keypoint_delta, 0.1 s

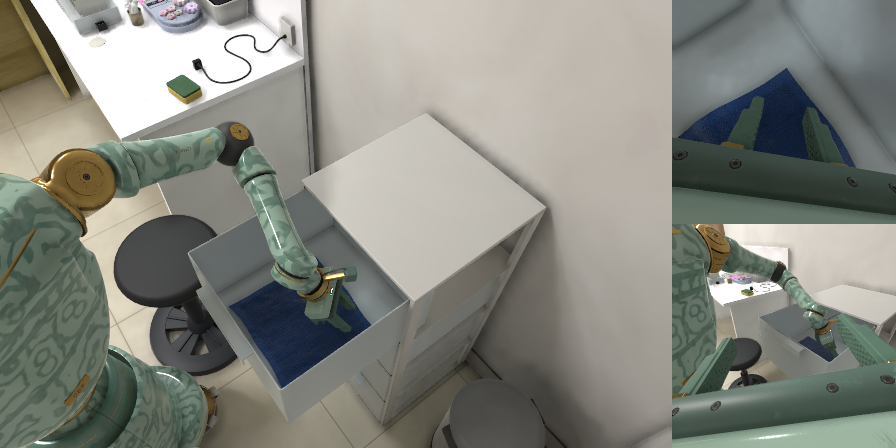R -231 681 140, 7 8 99, 97 -22 -5, 110. L 23 1018 504, 51 86 -9, -19 2 -98, 44. Camera 1738, 0 80 60, 100 0 0

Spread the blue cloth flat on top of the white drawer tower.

R500500500 L503503501
